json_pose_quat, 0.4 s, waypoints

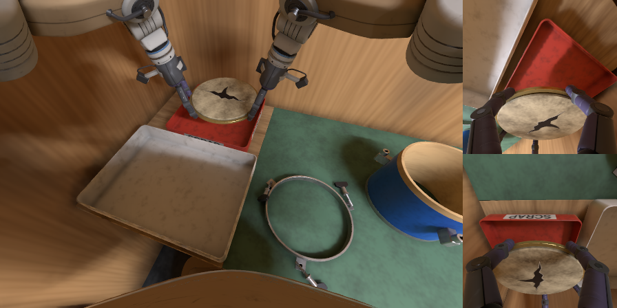R 547 -74 130, 12 24 -96, -93 38 -3, 87, tips 0 -52 146, 0 52 147. L 557 122 131, 9 -25 -96, 96 28 2, 86, tips 0 52 146, 0 -51 146. Base. Head 0 53. Camera 104 0 483, 59 0 -80, 0 -100 0
{"right": {"position": [0.547, -0.074, 0.130], "rotation": [0.118, -0.554, 0.822, 0.064], "gripper": 0.087, "thumb": [0.000, -0.052, 0.146], "index": [0.000, 0.052, 0.147]}, "left": {"position": [0.557, 0.122, 0.131], "rotation": [0.114, 0.595, 0.792, -0.074], "gripper": 0.086, "thumb": [0.000, 0.052, 0.146], "index": [0.000, -0.051, 0.146]}, "base": [0.000, 0.000, 0.000], "head": [0.002, 0.930]}

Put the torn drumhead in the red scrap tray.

{"right": {"position": [0.575, -0.046, 0.058], "rotation": [0.136, -0.541, 0.829, 0.052], "gripper": 0.072, "thumb": [0.000, -0.048, 0.146], "index": [0.000, 0.049, 0.147]}, "left": {"position": [0.593, 0.144, 0.059], "rotation": [0.126, 0.616, 0.775, -0.066], "gripper": 0.072, "thumb": [0.000, 0.046, 0.147], "index": [0.000, -0.045, 0.147]}, "head": [0.004, 0.930]}
